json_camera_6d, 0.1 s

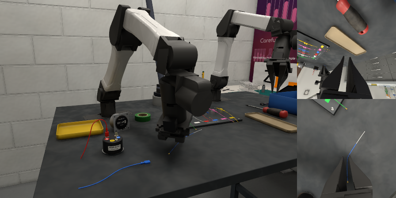R 93 103 576, 13 87 47, 92 7 -38, 14. L 492 -36 785, -32 92 -20, 76 13 -63, 13. Camera 252, 0 -98 -22
{"right": {"position": [0.093, 0.103, 0.576], "rotation": [0.365, -0.485, 0.795, 0.922, 0.071, -0.380], "gripper": 0.014}, "left": {"position": [0.492, -0.036, 0.785], "rotation": [0.558, 0.361, 0.747, 0.763, 0.129, -0.633], "gripper": 0.013}}

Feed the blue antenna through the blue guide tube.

{"right": {"position": [0.093, 0.099, 0.574], "rotation": [0.441, -0.376, 0.815, 0.892, 0.080, -0.445], "gripper": 0.014}, "left": {"position": [0.492, -0.036, 0.785], "rotation": [0.557, 0.360, 0.748, 0.765, 0.128, -0.632], "gripper": 0.013}}
